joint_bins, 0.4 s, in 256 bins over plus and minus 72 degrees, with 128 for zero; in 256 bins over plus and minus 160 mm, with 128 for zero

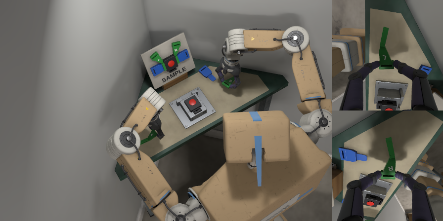R joints 112 27 -114 87 -70 25 -46, 438 -221 80, -4 14 -99, -96 -28 0, 29, tips 0 -22 145, 0 24 146. L joints 112 9 -115 84 -71 22 -9, 433 139 74, 0 0 -100, 99 11 0, 29, tips 0 20 145, 0 -25 146. Torso joints 482. Base. Camera -305 403 1877, 39 -18 -90, -55 -83 -8

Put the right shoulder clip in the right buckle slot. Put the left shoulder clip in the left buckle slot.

126 122 136 128 127 115 213 28 128 128 128 128 128 128 131 124 126 122 128 134 204 29 128 128 128 128 128 128 128 128 128 128
